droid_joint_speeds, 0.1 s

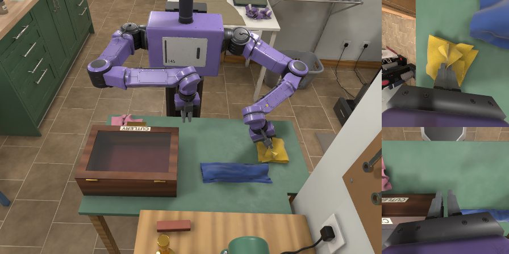R joints 89 19 95 106 -51 -116 115, 403 17 122, 0 0 -100, -18 98 0, 15. L joints 65 62 106 109 -70 -142 -82, 474 376 45, -1 51 -86, 1 -86 -51, 3. Torso joints 748. Base. Camera 1200 9 931, -68 2 -73, -1 100 4

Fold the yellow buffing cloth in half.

[0.00, 0.00, 0.00, 0.00, 0.00, 0.00, -0.01, 0.84, 0.01, -0.01, -0.01, -0.01, 0.00, 0.00, 0.00, 0.95, 0.000, 0.000, 0.000, 0.00]
